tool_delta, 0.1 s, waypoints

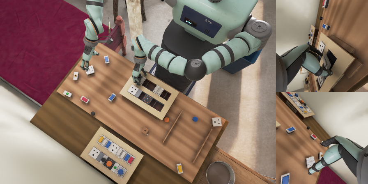R -231 934 392, 0 100 0, -55 0 -83, 81, tips 13 -10 103, 18 89 104, 3 90 105. L 20 1019 327, 40 87 -27, 55 0 83, 37, tips 13 -5 104, 12 -73 106, 5 -36 59. Base. Camera 1107, 0 97 24, 100 0 0

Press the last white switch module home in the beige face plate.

R501500500500500500500t500500500i500500500 L492501491500525500484t500487500i500511500m500499504 B500500500
